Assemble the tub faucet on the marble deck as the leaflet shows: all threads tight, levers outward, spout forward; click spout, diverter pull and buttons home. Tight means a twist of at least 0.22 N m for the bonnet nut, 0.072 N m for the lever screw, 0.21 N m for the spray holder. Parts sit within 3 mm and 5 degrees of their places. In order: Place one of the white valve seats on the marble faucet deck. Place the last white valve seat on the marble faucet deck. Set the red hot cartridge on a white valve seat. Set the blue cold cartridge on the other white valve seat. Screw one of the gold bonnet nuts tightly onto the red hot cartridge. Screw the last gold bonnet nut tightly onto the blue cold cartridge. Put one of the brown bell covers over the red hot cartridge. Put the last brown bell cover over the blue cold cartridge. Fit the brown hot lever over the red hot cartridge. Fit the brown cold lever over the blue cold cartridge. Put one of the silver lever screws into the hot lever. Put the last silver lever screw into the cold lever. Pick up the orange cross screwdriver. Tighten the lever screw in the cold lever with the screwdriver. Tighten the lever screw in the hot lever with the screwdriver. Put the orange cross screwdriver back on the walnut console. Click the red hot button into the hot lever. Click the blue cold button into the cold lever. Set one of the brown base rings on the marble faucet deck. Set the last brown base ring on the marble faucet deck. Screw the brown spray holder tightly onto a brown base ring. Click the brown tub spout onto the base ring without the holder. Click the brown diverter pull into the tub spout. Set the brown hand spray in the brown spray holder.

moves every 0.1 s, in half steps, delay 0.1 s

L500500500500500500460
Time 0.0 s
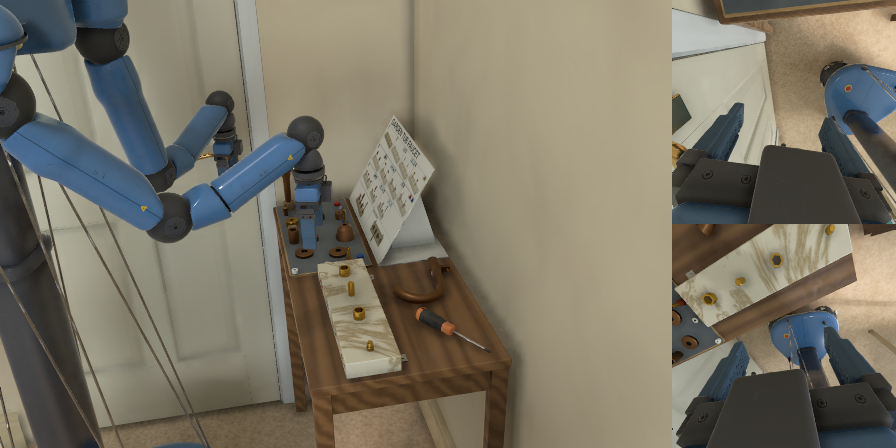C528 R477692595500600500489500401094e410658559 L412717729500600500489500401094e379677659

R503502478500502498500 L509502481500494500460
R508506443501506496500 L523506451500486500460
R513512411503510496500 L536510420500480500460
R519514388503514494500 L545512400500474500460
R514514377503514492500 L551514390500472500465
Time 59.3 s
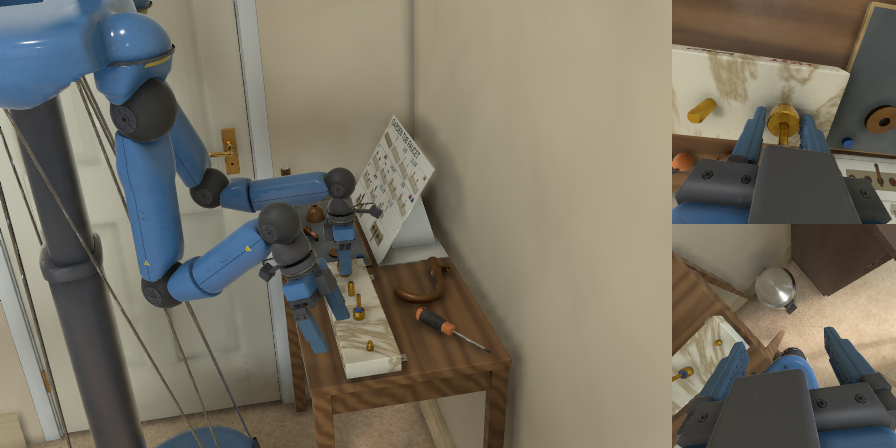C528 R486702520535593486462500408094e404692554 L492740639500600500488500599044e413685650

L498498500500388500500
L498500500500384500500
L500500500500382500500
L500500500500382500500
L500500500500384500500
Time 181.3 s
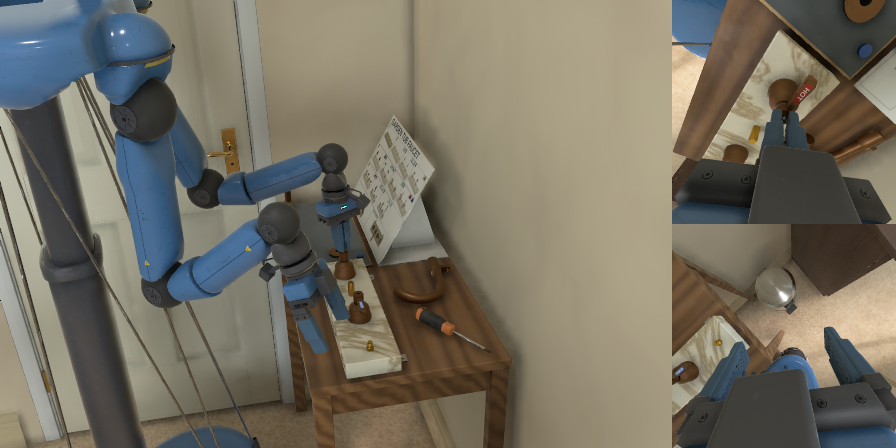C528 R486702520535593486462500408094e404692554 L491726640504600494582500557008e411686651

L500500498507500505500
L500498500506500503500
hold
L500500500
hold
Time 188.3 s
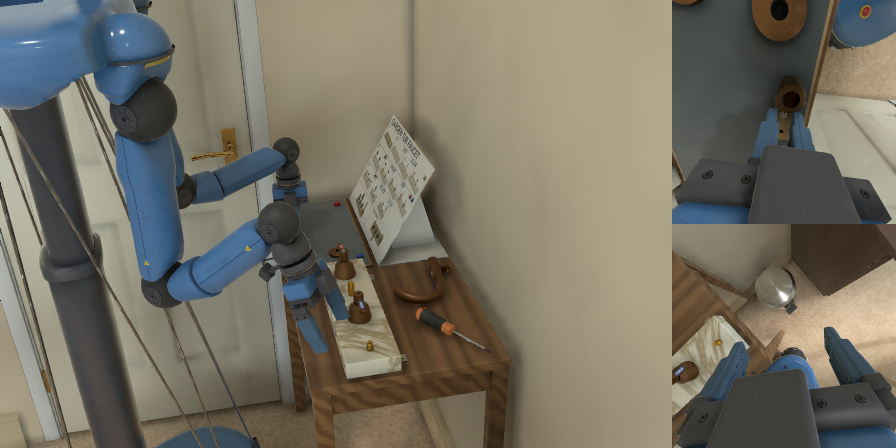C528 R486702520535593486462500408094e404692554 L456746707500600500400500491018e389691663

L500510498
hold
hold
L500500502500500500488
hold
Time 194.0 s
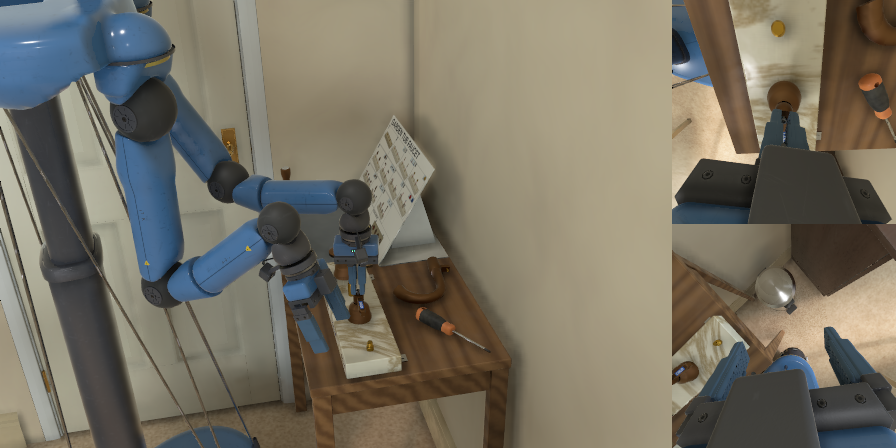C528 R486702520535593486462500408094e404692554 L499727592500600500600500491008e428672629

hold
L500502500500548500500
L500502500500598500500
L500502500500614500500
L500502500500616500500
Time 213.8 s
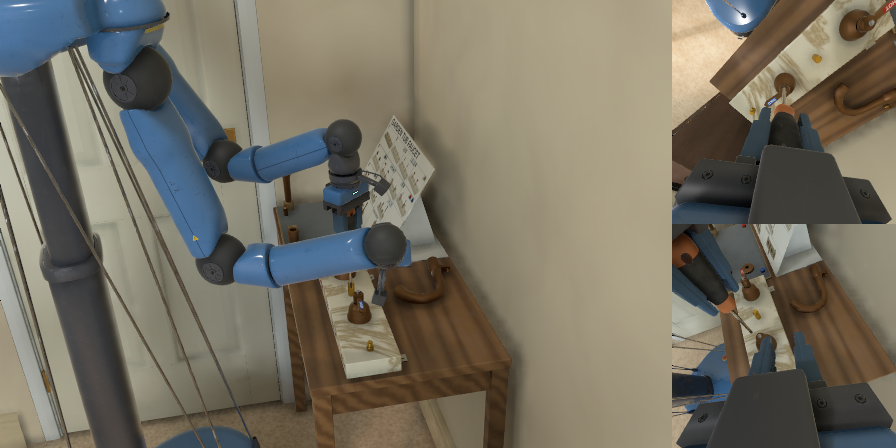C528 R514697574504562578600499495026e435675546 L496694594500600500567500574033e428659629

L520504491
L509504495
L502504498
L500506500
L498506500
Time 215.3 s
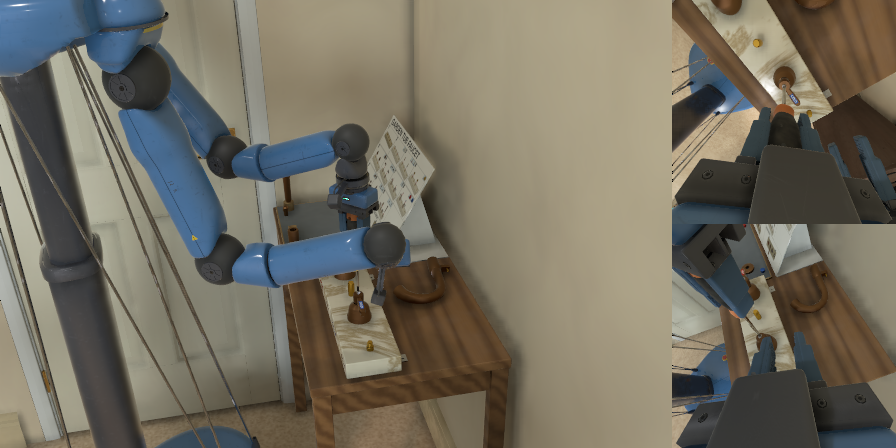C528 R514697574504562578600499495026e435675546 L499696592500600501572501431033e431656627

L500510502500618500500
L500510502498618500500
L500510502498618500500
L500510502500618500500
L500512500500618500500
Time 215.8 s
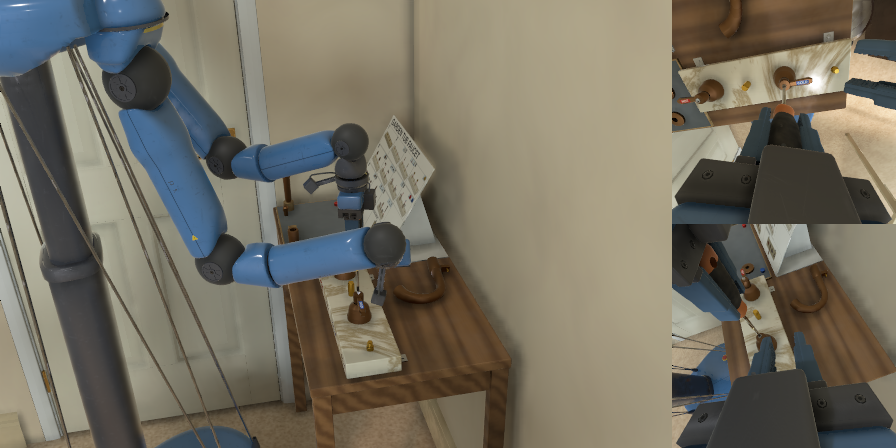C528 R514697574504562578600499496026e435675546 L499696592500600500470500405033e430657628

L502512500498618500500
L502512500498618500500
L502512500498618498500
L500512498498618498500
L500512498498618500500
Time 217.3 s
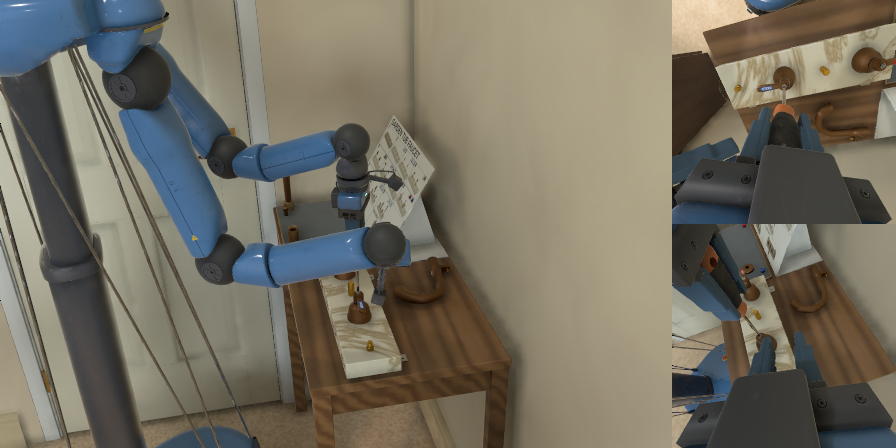C528 R514697574504562578600499495026e435675546 L499696592500600500525500597033e431656627

hold
L498502500498496502500
L498494500498482502500
L498490498500446502500
L500492500500408500500
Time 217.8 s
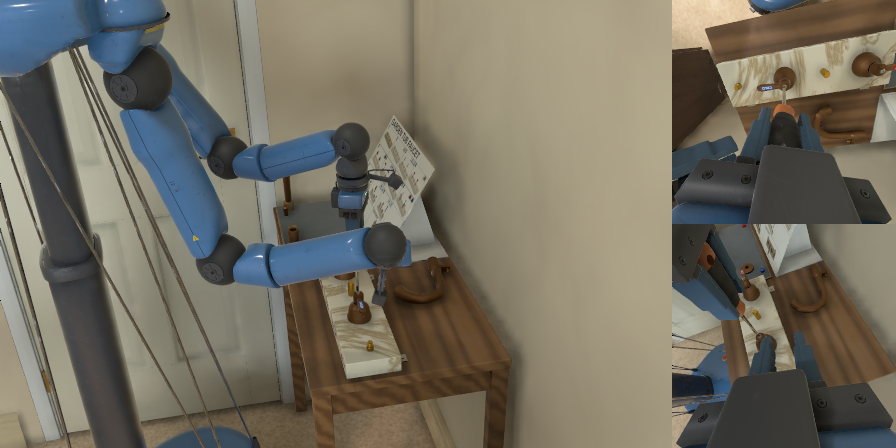C528 R514698574504562578600499495026e435675546 L499695592499600500514501599033e431657628

L498496500500392500500
L498498500500388500500
L500498500500388500500
L500500500500390500500
L500500500500390500500
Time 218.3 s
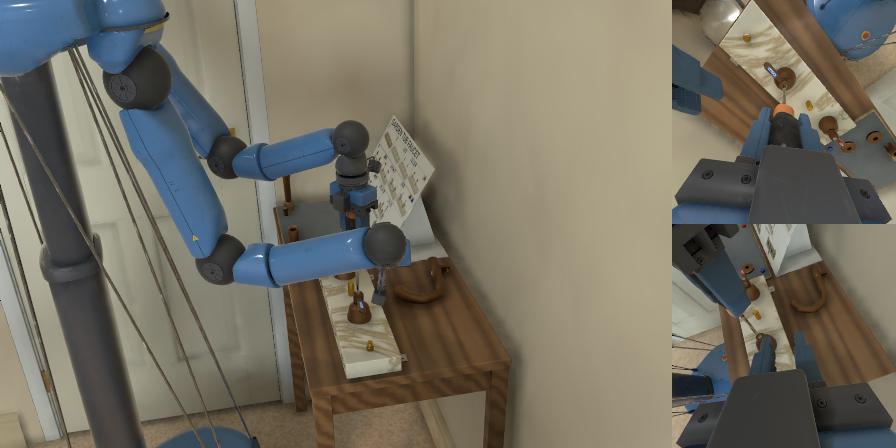C528 R514697574504562578600499495026e435675546 L499695592500600499422501563033e431657628

L500500500500388500500
L498500500500388500500
L498498500500388500500
L500498500500388500500
L500498500500388500500
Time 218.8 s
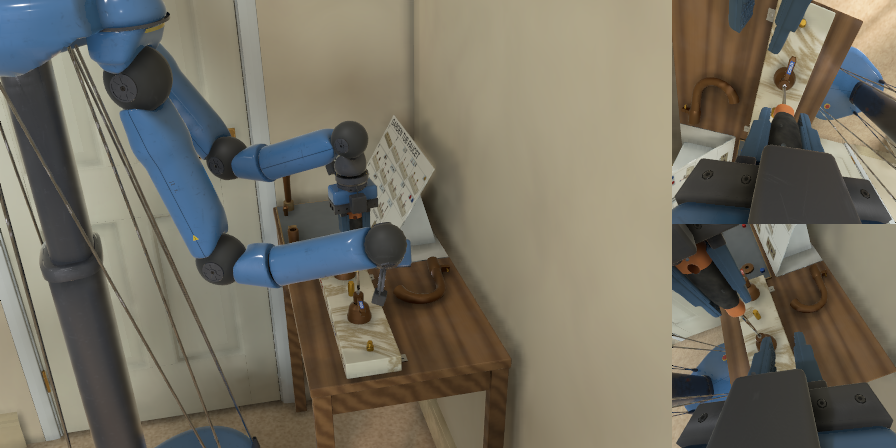C528 R514697574504562578600499495026e435675546 L499695592501600500407501462033e430657628

L500500500500390500500
L500500500500390500500
L500500502500388500500
L498498502498388500500
L498498500498388500500
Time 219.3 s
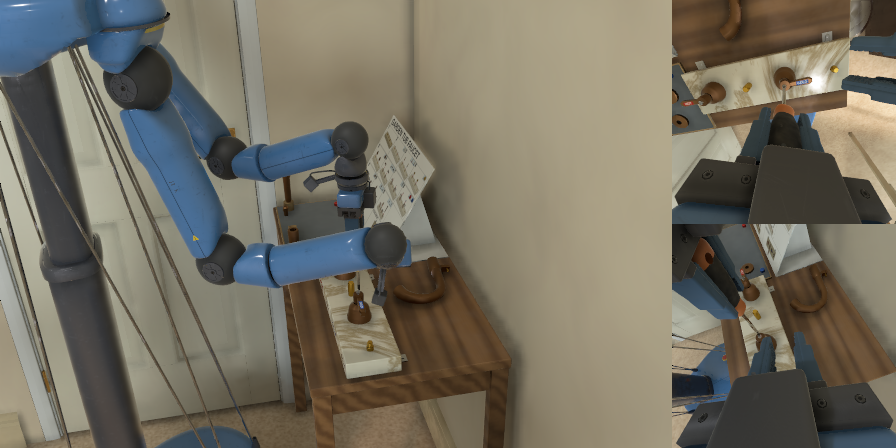C528 R514697574504562578600499495026e435675546 L499695592501600501488501401033e430657627

L500500500500388500500
L500500500500390500500
L500498500500390500500
L500500500500388500500
L500504500500396500500
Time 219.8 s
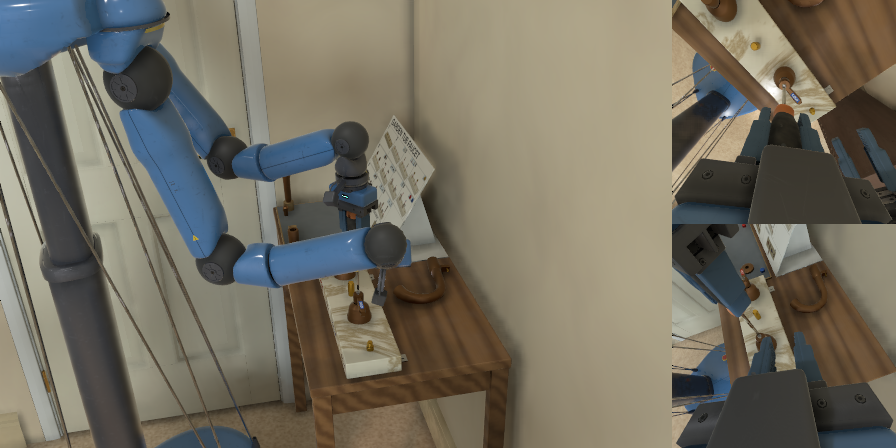C528 R514697574504562578600499495026e435675546 L499695592500600501581500441033e430657627

L500508500500436500500
L500510500500486500500
L498506502500544500500
L498506502500590500500
L500506502500610500500
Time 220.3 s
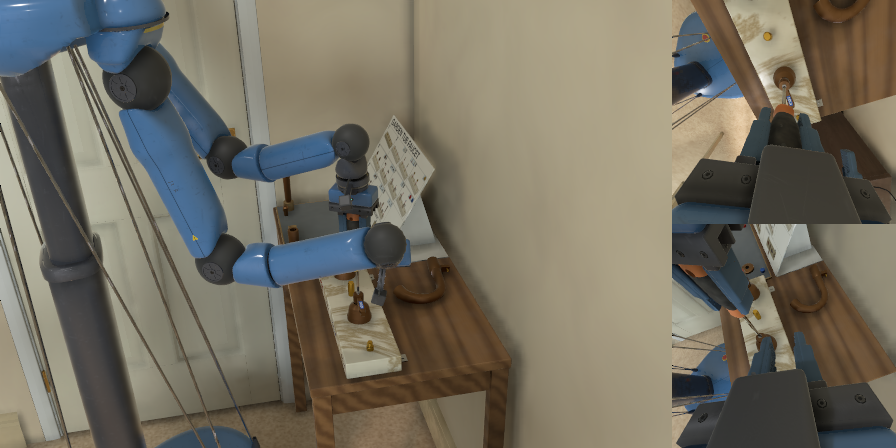C528 R514697574504562578600499495026e435675546 L499696592500600501589500454033e431656627

L500506502500614500500
L500506500500616500500
L500504500500616500500
L500504500500614498500
L500504500500614498500
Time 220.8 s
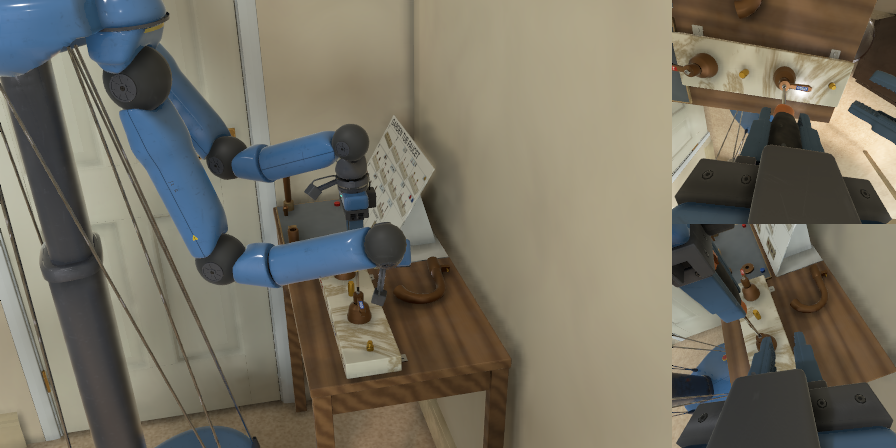C528 R514697574504562578600499496026e435675546 L499696592500600500502500400033e430657628

L500504498500614500500
L500504500500616500500
L498504500498616500500
L498504500498614500500
L500504500500614500500
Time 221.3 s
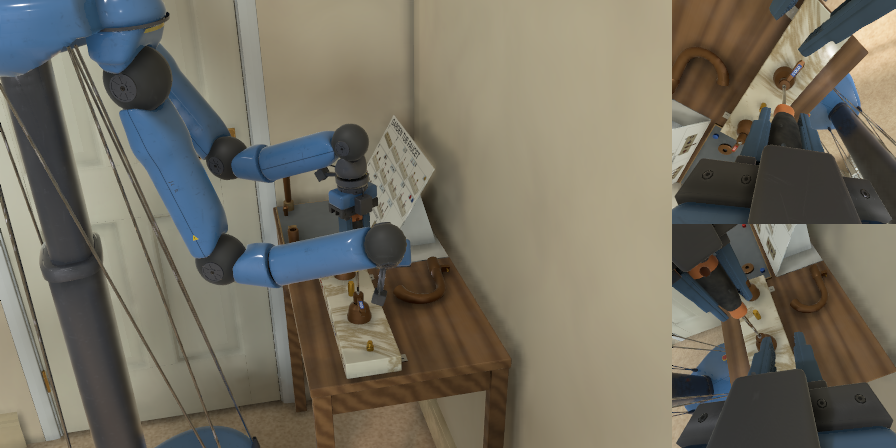C528 R514697574504562578600499496026e435675546 L499696592500600500413500451033e430657628

L500506500500614500500
L500506500498616500500
L500506500498616500500
L500506498498614500500
L500506498500614500500
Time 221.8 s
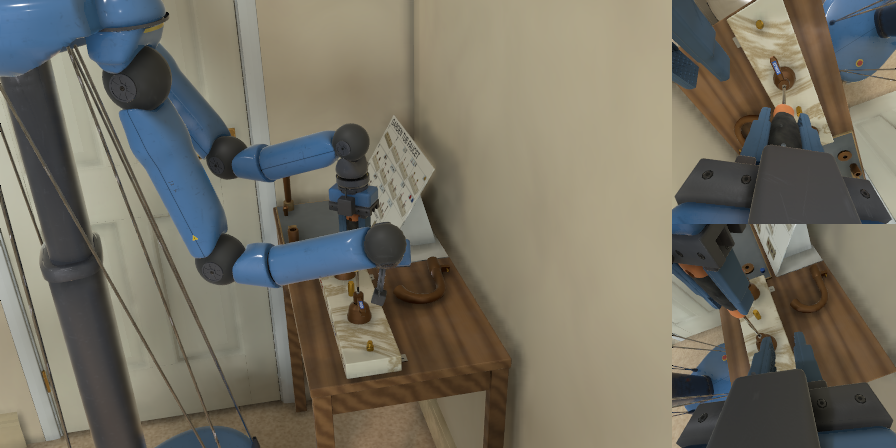C528 R514697574504562578600499495026e435675546 L499696592500600500416500554033e430657628

L498506498500616500500
L498506498498616500500
L498506498498614500500
L498506500498606500500
L498506500498568500500
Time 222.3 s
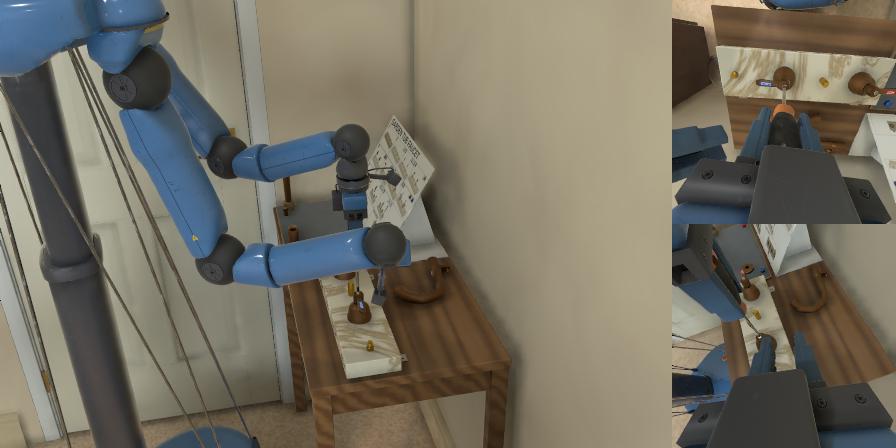C528 R514697574504562578600499495026e435675546 L499696592500600500506500600033e431657628

L498506500500524502500
L498506498500506502500
hold
L498504500
L498498500498494500500
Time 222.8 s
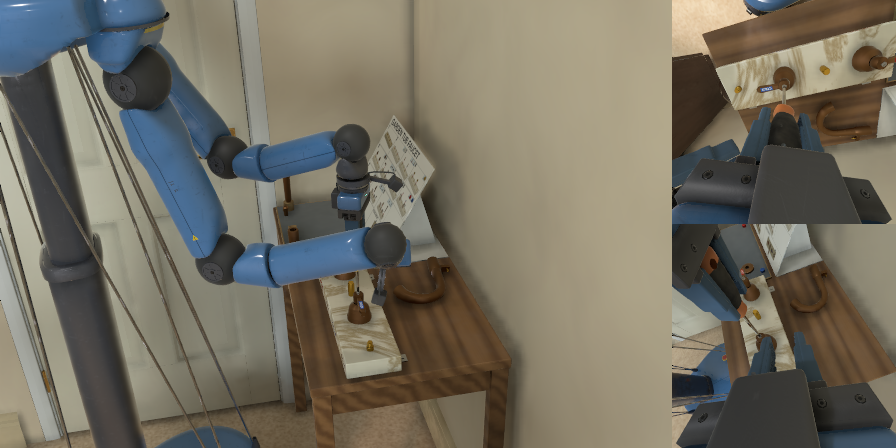C528 R514697574504562578600499495026e435675546 L499696592500600500526500597033e431656628

L498494500498482500500
L498492498500446502500
L498492498500408502500
L498496500500392500500
L500498502500390500500
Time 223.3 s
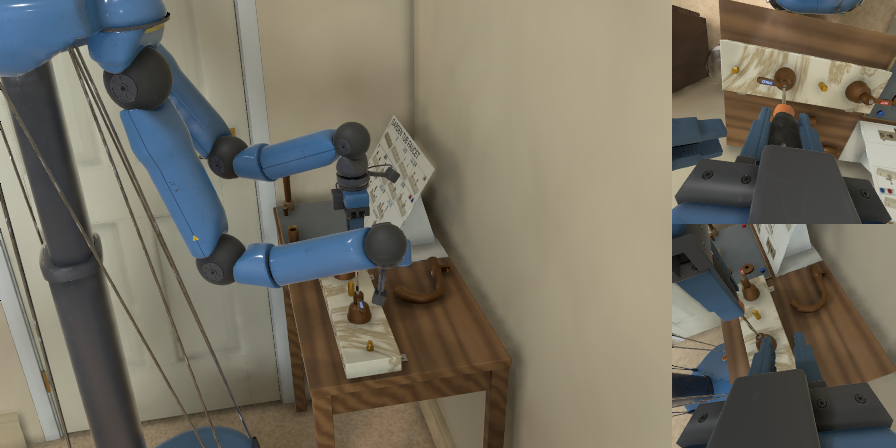C528 R514697574504562578600499495026e435675546 L499695592499600499475500597033e431656628

L500500502500388500500
L500500500500388500500
L500500500500388500500
L498498500500390500500
L498498500500390500500
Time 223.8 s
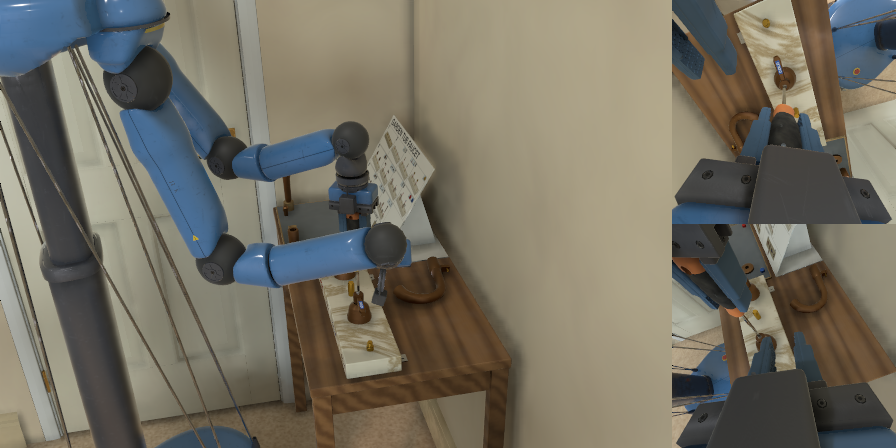C528 R514697574504562578600499495026e435675546 L499695592500600499403501525033e430657628

L498498500500388500500
L500500500500388500500
L500500500500388502500
L500498500500388502500
L500498500500388500500
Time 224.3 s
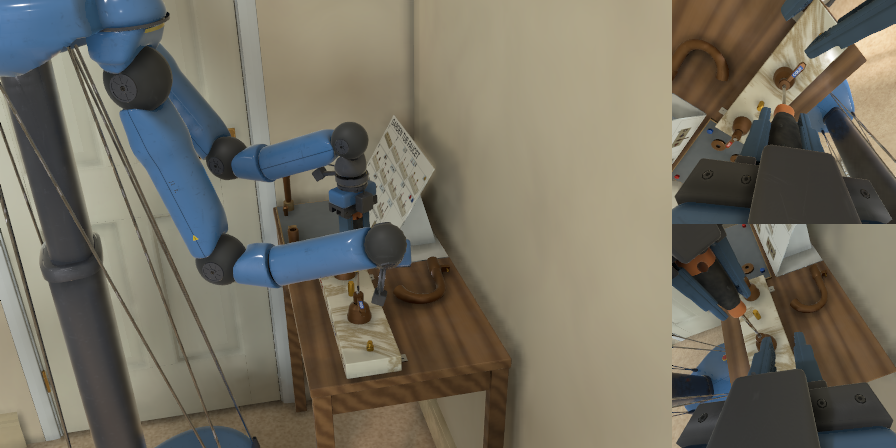C528 R514697574504562578600499495026e435675546 L499695592500600500431500427033e430657628

L500500500500390500500
L498500500500390500500
L498498500500388500500
L500498500500388500500
L500498500500390500500
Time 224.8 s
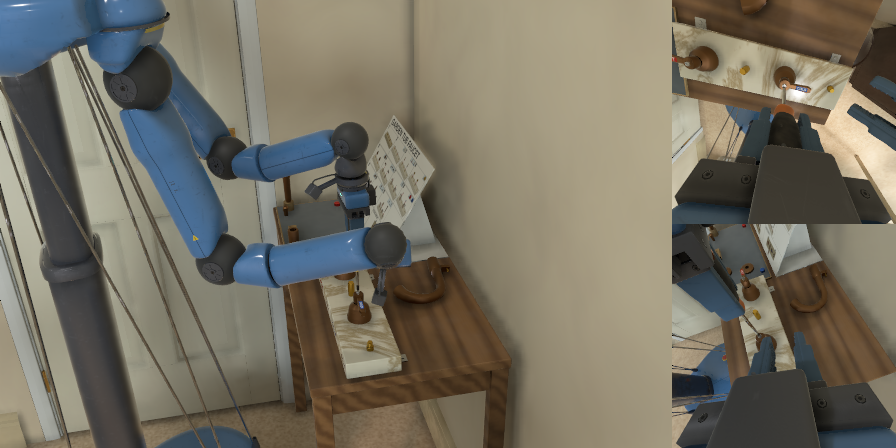C528 R514697574504562578600499495026e435675546 L499695592500600501530500405033e430657628

L500500500500390500500
L500502500500388500500
L500504500500396500500
L500506500500436498500
L500510500500486498500
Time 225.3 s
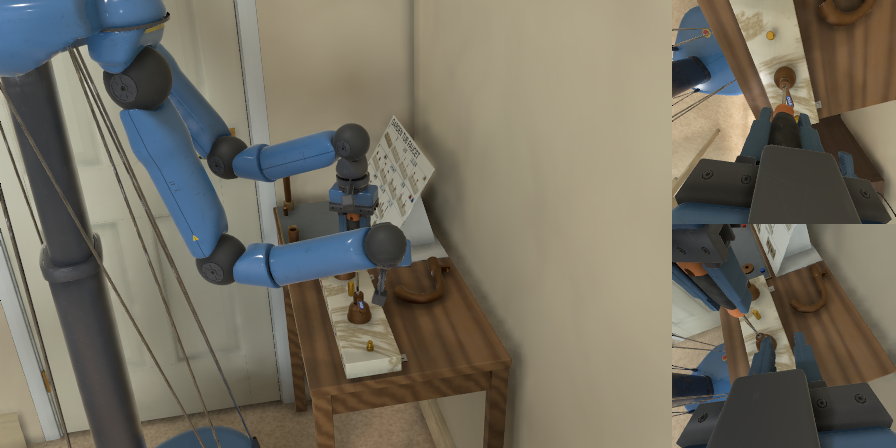C528 R514697574504562578600499495026e435675546 L499696592500600501596501473033e431656627

L498508502500544500500
L498506502500590500500
L500506500500610500500
L500506500502614502500
L500506500500616500500
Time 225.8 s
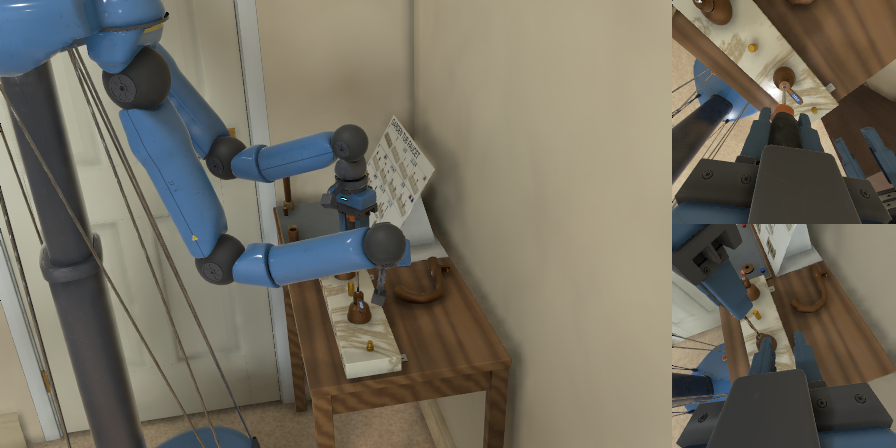C528 R514697574504562578600499495026e435675546 L499696592500600501562500422033e430657628

L500508502500616500500
L500508502500616500500
L500508502500614500500
L500508500500614500500
L500508500500616500500
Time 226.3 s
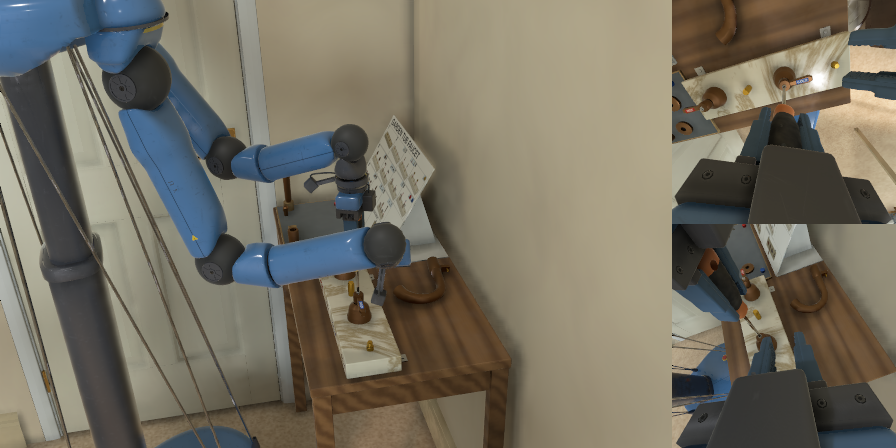C528 R514697574504562578600499495026e435675546 L499696592500600500460500408033e430657628

L500508500500616500500
L500508500498616500500
L500508500498614500500
L500508500498616500500
L500508500500616500500
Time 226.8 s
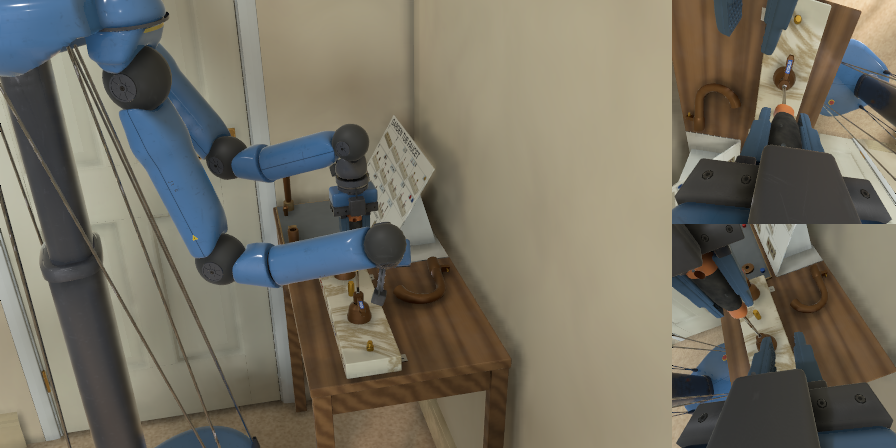C528 R514697574504562578600499496026e435675546 L499696592500600500400500491033e430657628

L500508498500614500500
L498508500498614500500
L498508500498616500500
L498508500498616500500
L500508498500616500500
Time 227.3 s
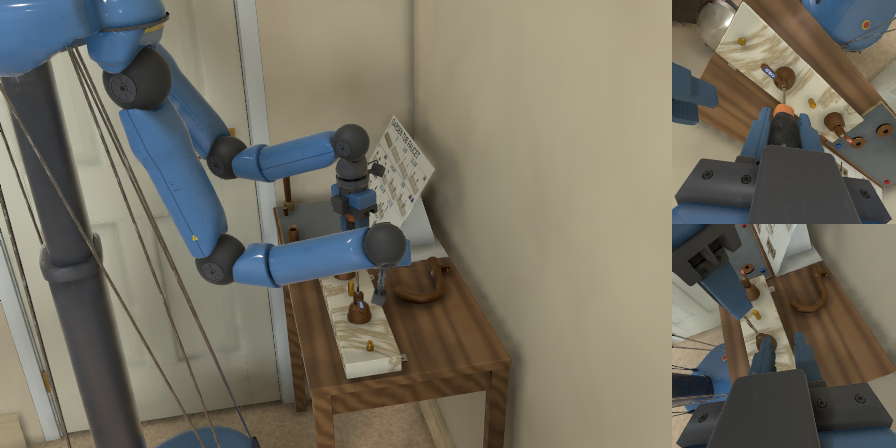C528 R514697574504562578600499495026e435675546 L499696592500600500445500584033e430657628

L500508498500616500500
L498508500500608500500
L498508500498568502500
hold
hold
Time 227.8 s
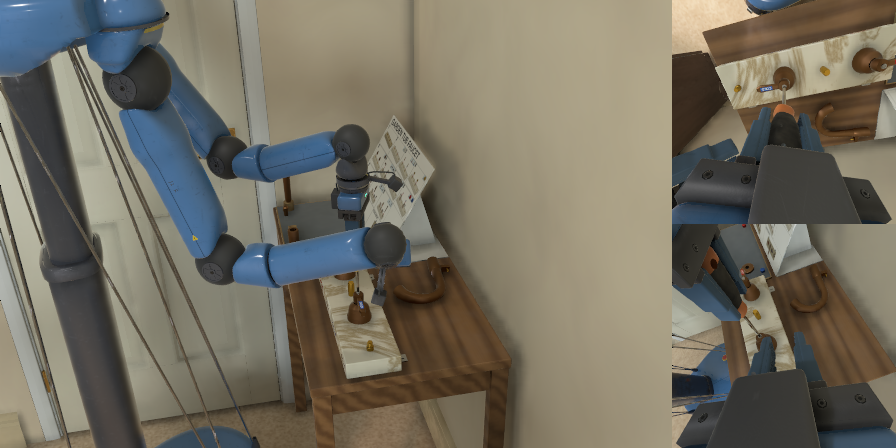C528 R514697574504562578600499495026e435675546 L499696592500600500525500597033e430657628

L498508500500502500500
hold
hold
L498500500500496502500
L498494500500484502500
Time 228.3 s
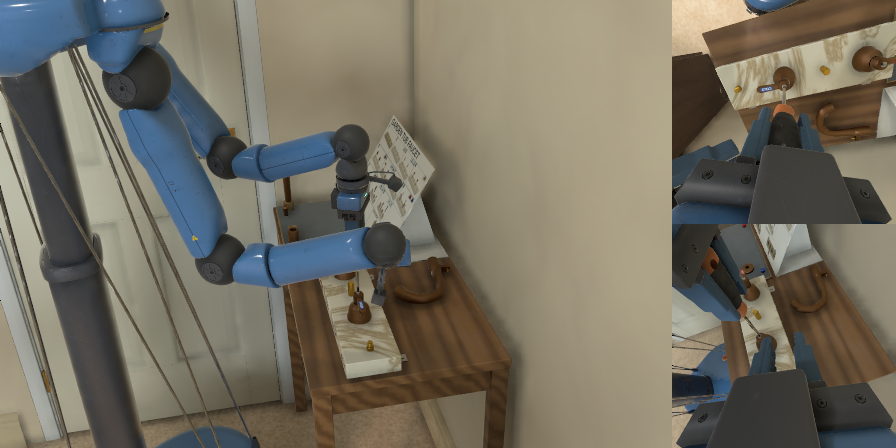C528 R514697574504562578600499495026e435675546 L499696592500600500525500597033e430657628

L498492500498446502500
L498494500498408500500
L498496500500392500500
L498498500500390500500
L500498500500388500500
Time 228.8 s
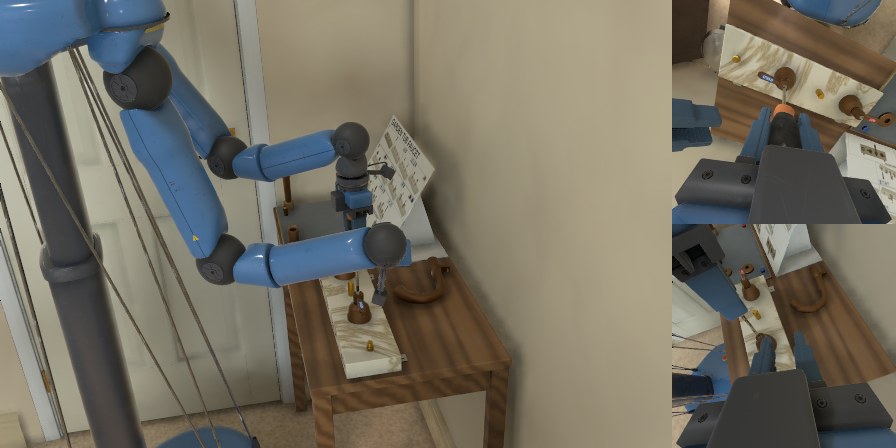C528 R514697574504562578600499496026e435675546 L499695592500600499456501590033e430657628

L500500500500388500500
L500500500500390502500
L500500500500388502500
L500498502500388500500
L498498500500390500500
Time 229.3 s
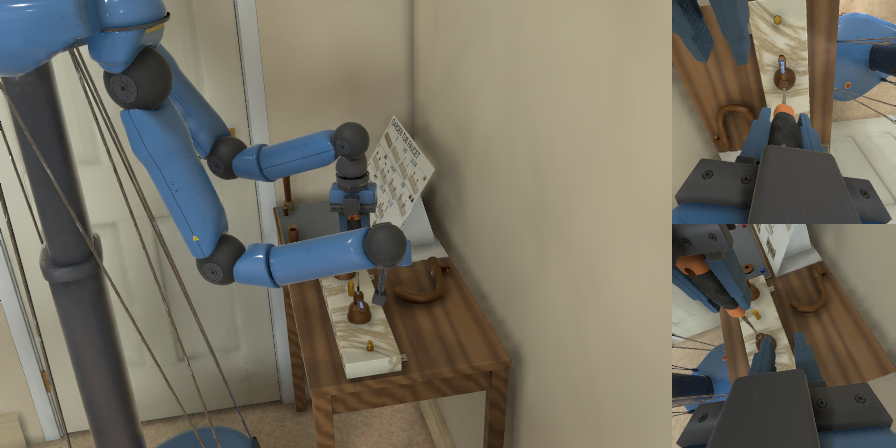C528 R514697574504562578600499495026e435675546 L499696592500600499400500504033e430657628

L498500500500388500500
L500500500500388500500
L500498500500390500500
L500498500500390500500
L500498500500388500500
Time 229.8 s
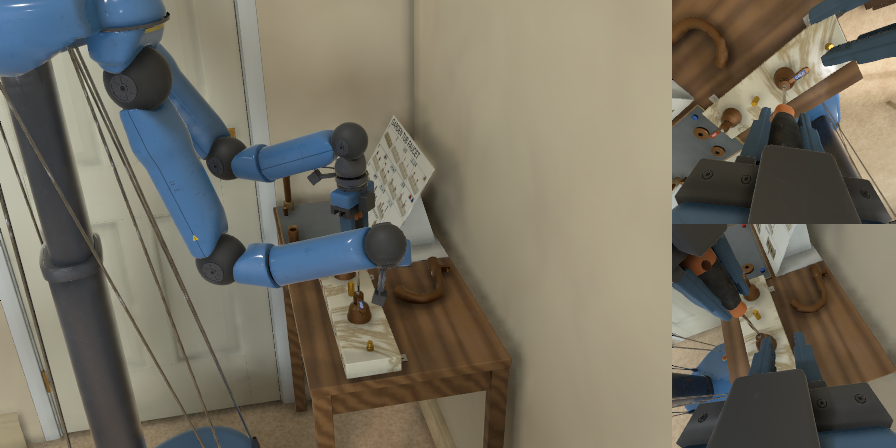C528 R514697574504562578600499495026e435675546 L499695592501600500448501415033e430657628

L498500500500388500500
L498500500500388500500
L500500500500388500500
L500498500498388500500
L500498502498388500500
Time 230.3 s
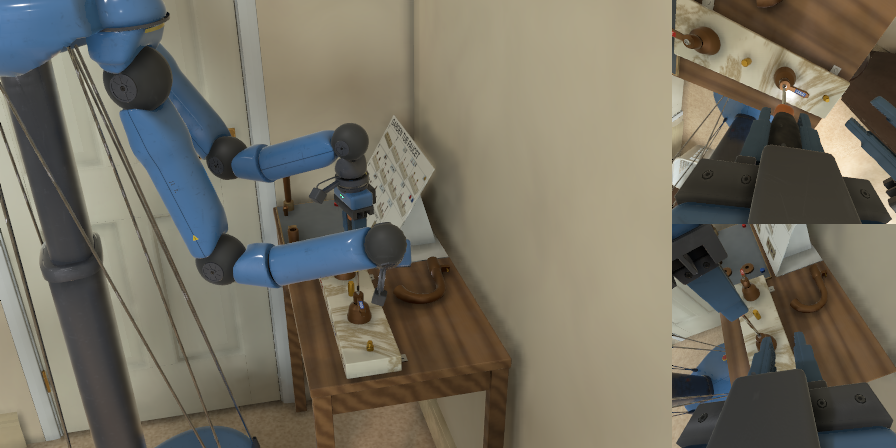C528 R514697574504562578600499495026e435675546 L499696592500600501549501413033e430657627

L500502502500388500500
L500504500500396500500
L500508498500436500500
L498510500500486500500
L498508502500544500500
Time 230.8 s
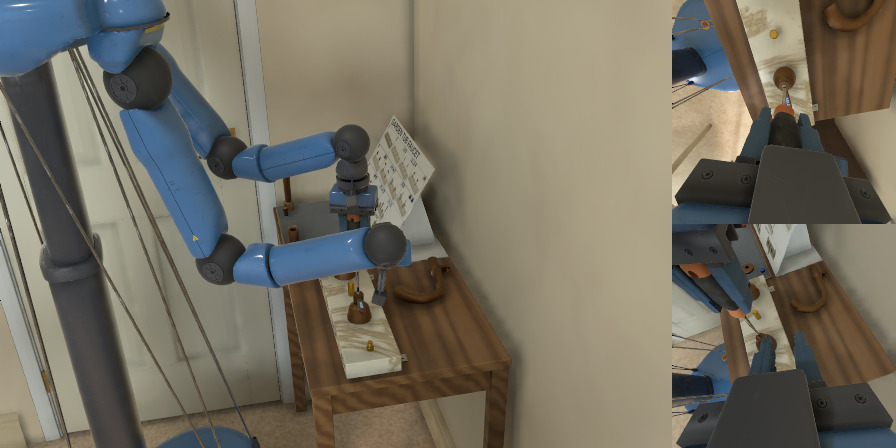C528 R514697574504562578600499495026e435675546 L499696592500600501597500476033e430657628

L498508502500592500500
L500508500500612500500
L500508500502614500500
L500508500500614500500
L500508502500616500500
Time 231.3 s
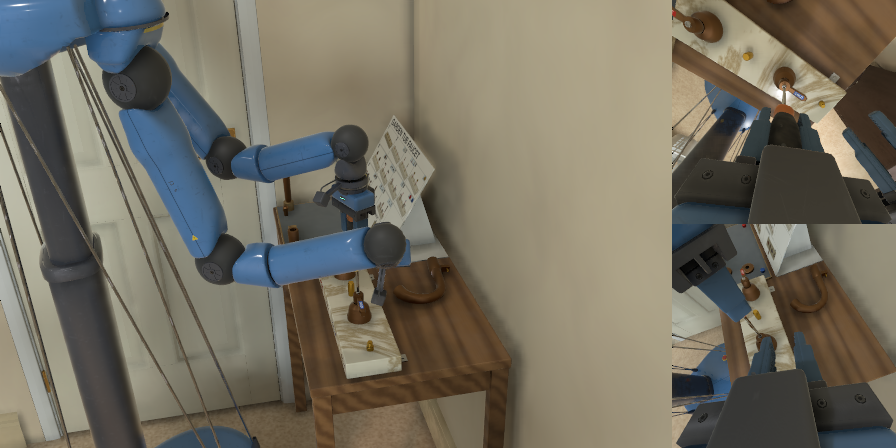C528 R514697574504562578600499495026e435675546 L499697592501600501544500410033e430657628

L500508502500616500500
L500508500500616500500
L500508500500616500500
L500508500500616500500
L500508500500616500500
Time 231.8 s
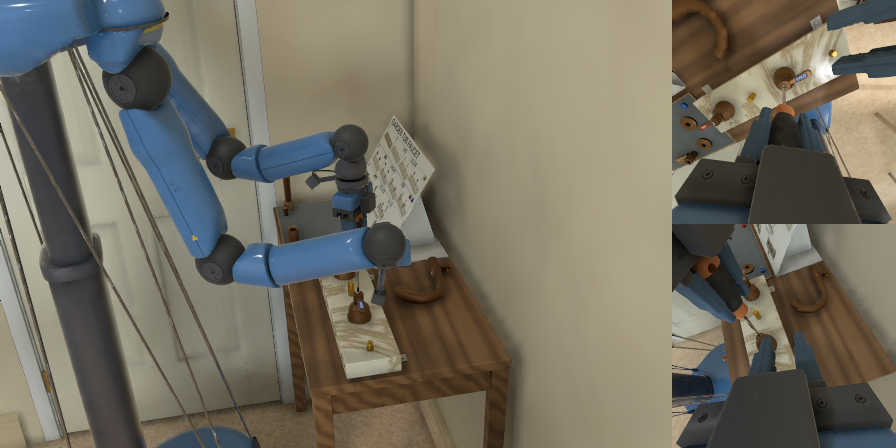C528 R514697574504562578600499495026e435675546 L499697592500600500441500419033e430657628

L500508500500616500500
L500508500500614500500
L500508500498614500500
L500508500498616500500
L500508500500616500500
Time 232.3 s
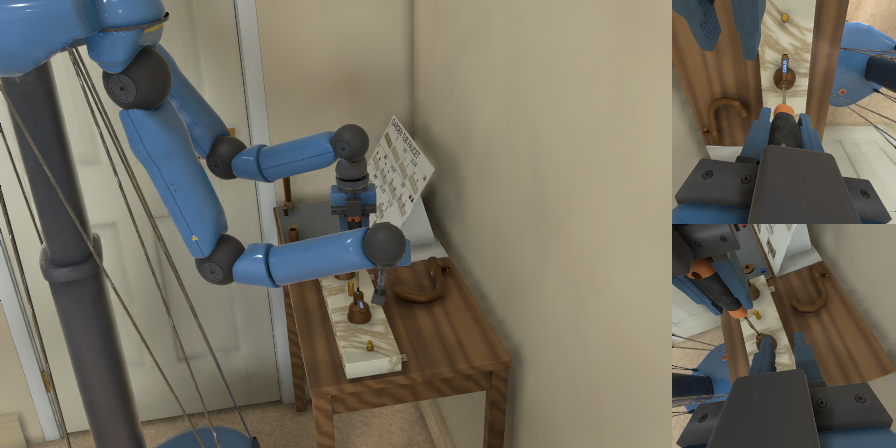C528 R514697574504562578600499495026e435675546 L499697592500600500401500513033e430657628

L500508500500616500500
L498508500500616500500
L498508500500614500500
L500508500500616500500
L500508500500616502500
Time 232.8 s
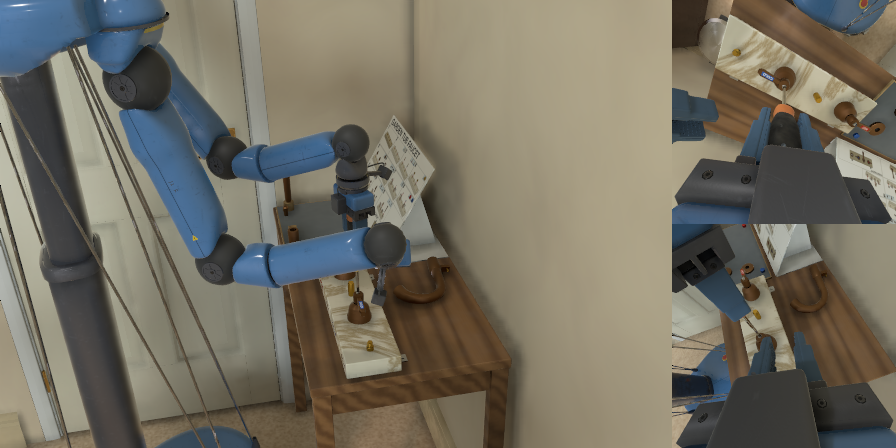C528 R514697574504562578600499495026e435675546 L499697592500600500465500594033e430657628

L500508500500608500500
L498508500498568500500
hold
L498508500500506500500
hold
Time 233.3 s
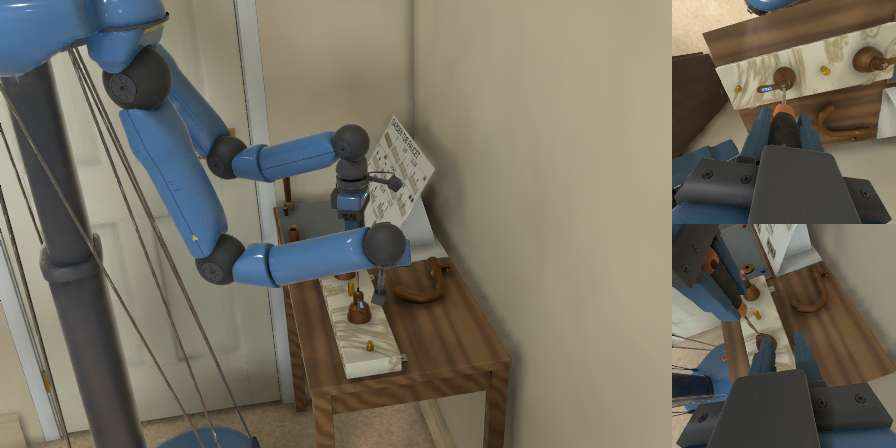C528 R514697574504562578600499495026e435675546 L499697592500600500525500597033e430657628

hold
L500502500500496502500
L500496500500482502500
L500494500500446502500
L498492500500410500500
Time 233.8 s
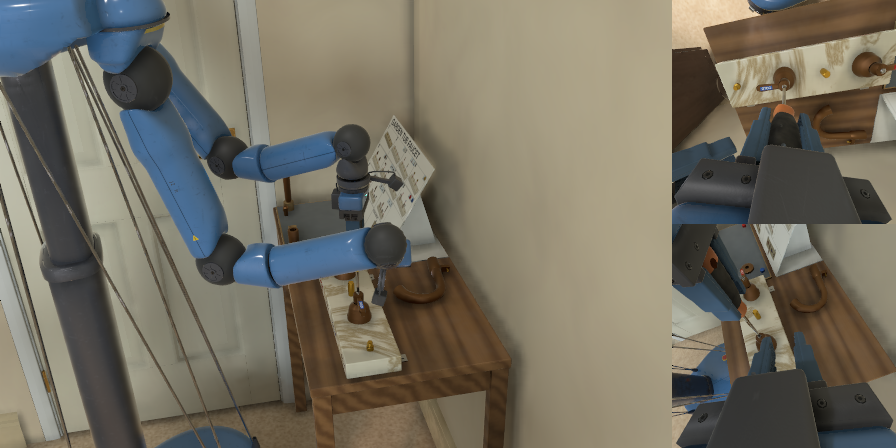C528 R514698574504562578600499495026e435675546 L499696592499600500514500599033e430657628

L498494500500392500500
L498498500500388500500
L498500502500388500500
L500500502500390500500
L500498500500390500500
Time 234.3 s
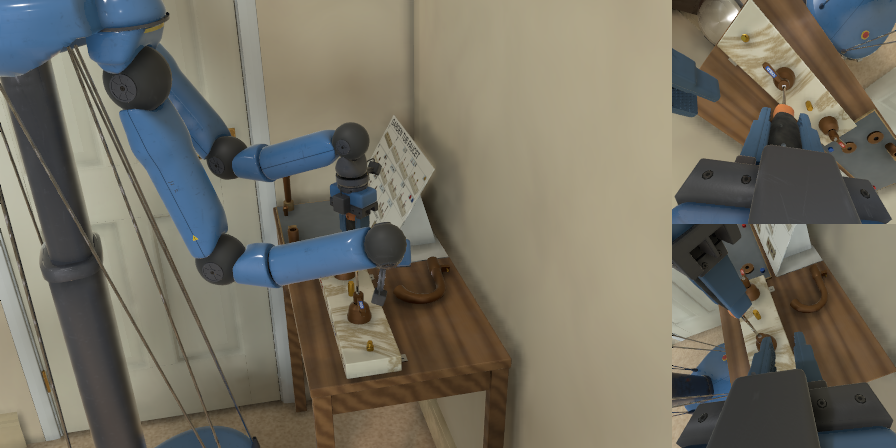C528 R514697574504562578600499495026e435675546 L499696592500600499423500563033e430657628

L500498500500388500500
L498500500500388500500
L498500500500388500500
L500500500500388500500
L500498500500390500500
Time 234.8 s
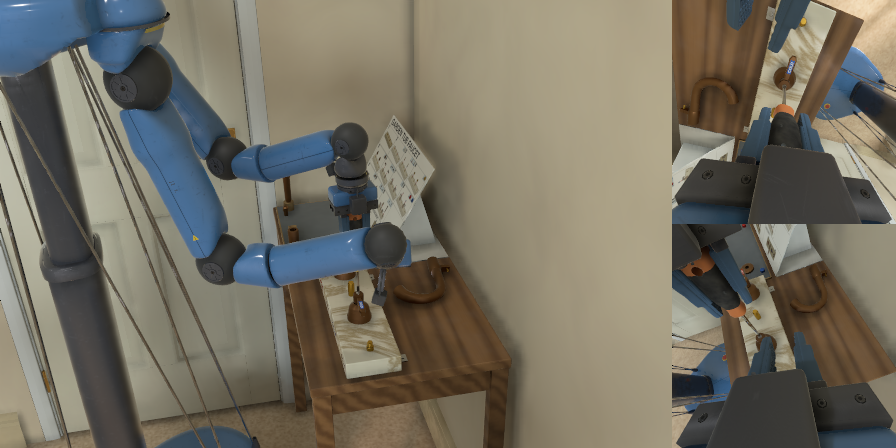C528 R514697574504562578600499495026e435675546 L499696592501600499407500463033e430657628

L500498500500390500500
L500500500500388500500
L500500500500388500500
L498498500500390500500
L498498500500388500500
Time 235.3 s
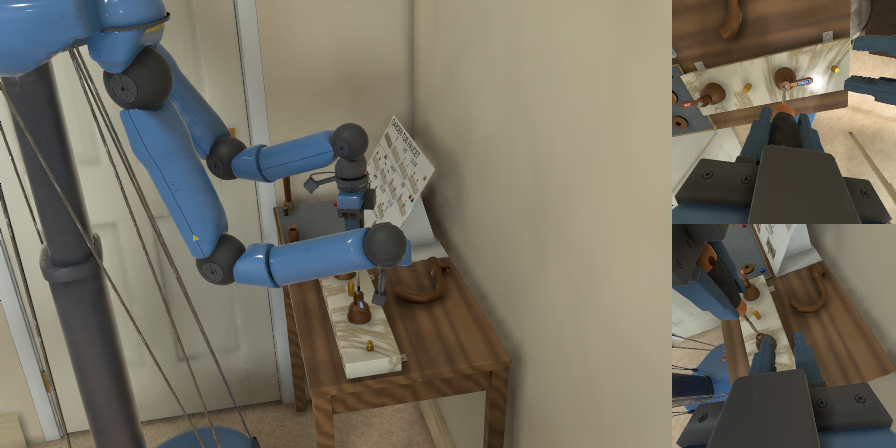C528 R514697574504562578600499495026e435675546 L499696592501600500488501401033e430657628

L500498500500388500500
L500500500500388500500
L500500500498388500500
L500500500498388500500
L500504500500396500500
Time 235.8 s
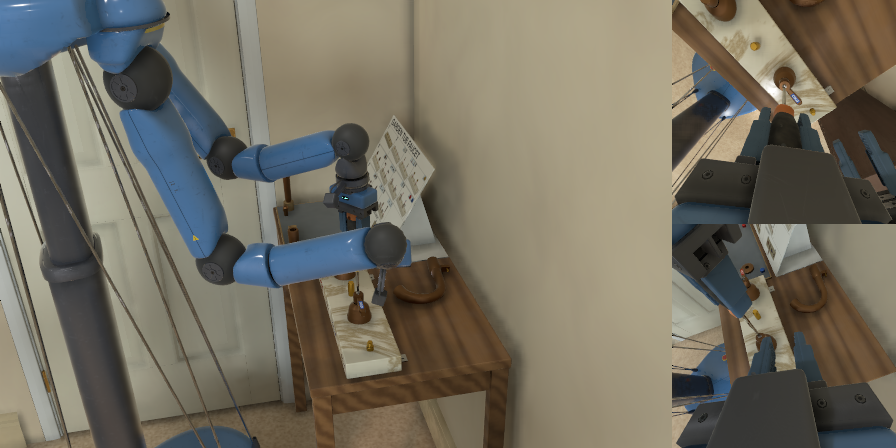C528 R514697574504562578600499495026e435675546 L499696592500600500581500442033e430657628

L500508500500436500500
L498510500500486500500
L498508502500546500500
L498508502500592500500
L500508502502610500500
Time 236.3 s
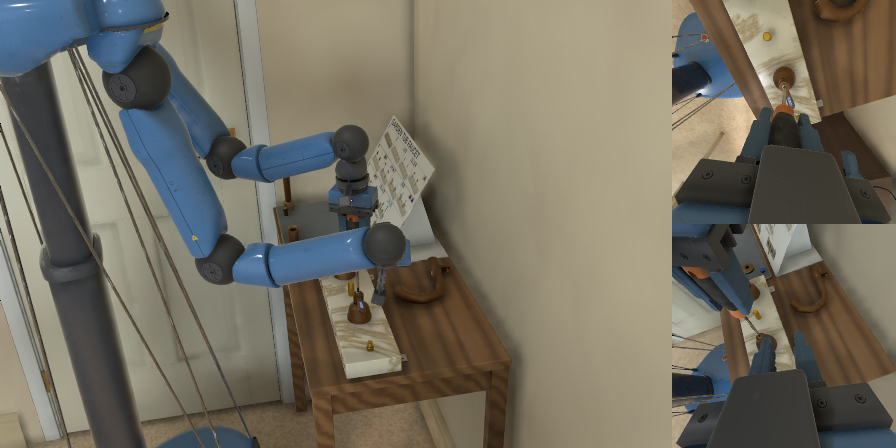C528 R514697574504562578600499495026e435675546 L499697592500600500589500454033e430657628

L500510500502614500500
L500510502502616500500
L500510502500616500500
L500510502500616500500
L500510502500616500500
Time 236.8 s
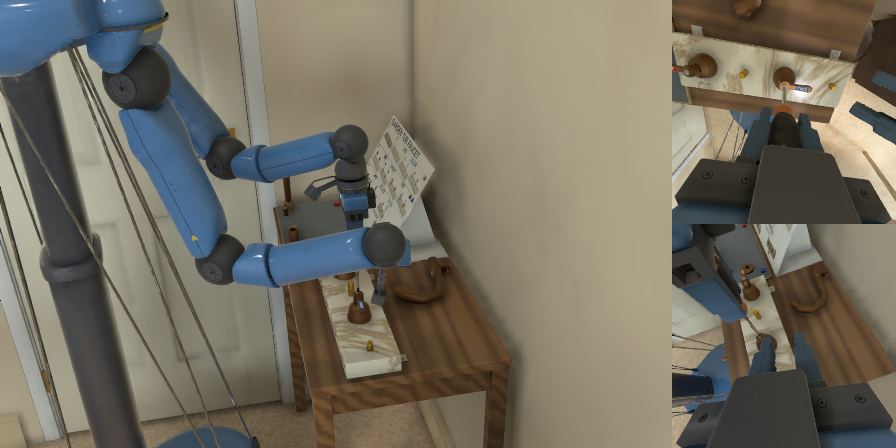C528 R514697574504562578600499495026e435675546 L499697592501600500502500400033e430657628

L500510502500614500500
L500510500500616500500
L500510500500616498500
L500510500500616498500
L500510500500614500500
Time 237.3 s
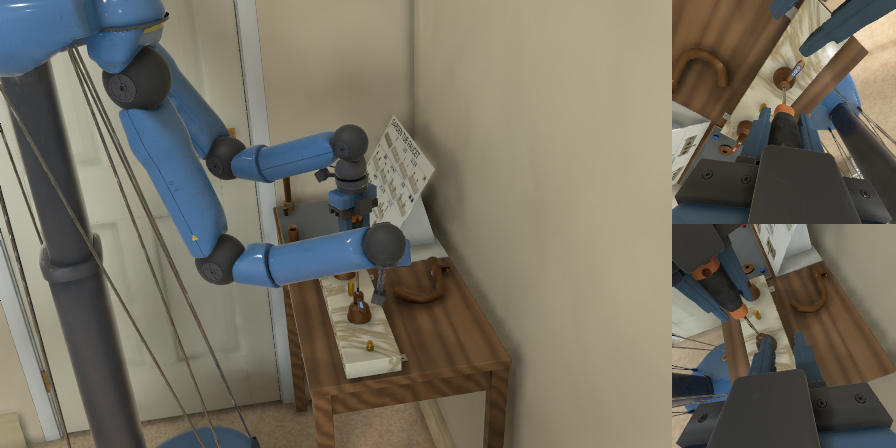C528 R514697574504562578600499496026e435675546 L499697592501600499413500451033e430657628

L500510500500616500500
L500510500500616500500
L500510500500616500500
L500510500500616500500
L500510500500616500500
